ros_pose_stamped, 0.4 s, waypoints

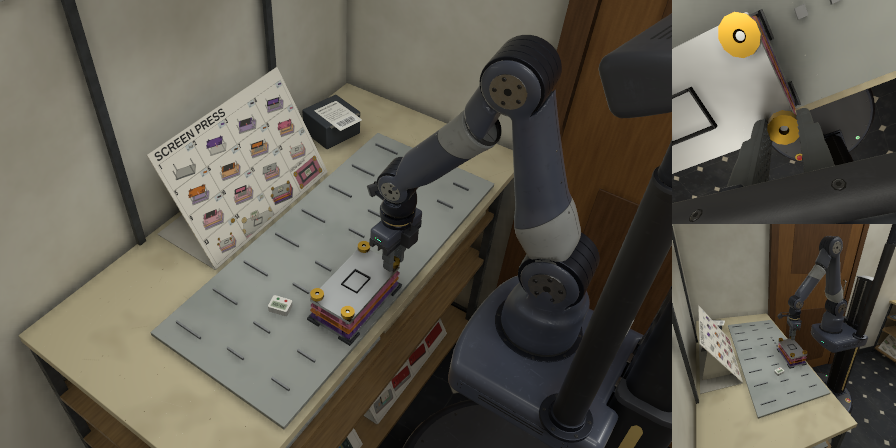R 377 23 101, 0 0 -100, -10 -99 0, 25. Base. Camera -94 852 1153, 42 -57 -71, -80 -60 -1
pose: {position: {x: 0.3767, y: 0.0235, z: 0.1006}, orientation: {x: 0.999, y: -0.051, z: 0.000, w: 0.001}}
gripper: {position: 0.0250}
base: {forward: 0.0000, left: 0.0000, turn_left: 0.000}

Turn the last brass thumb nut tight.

pose: {position: {x: 0.3766, y: 0.0233, z: 0.1014}, orientation: {x: 0.875, y: -0.484, z: 0.001, w: 0.002}}
gripper: {position: 0.0130}
base: {forward: 0.0002, left: 0.0004, turn_left: 0.000}
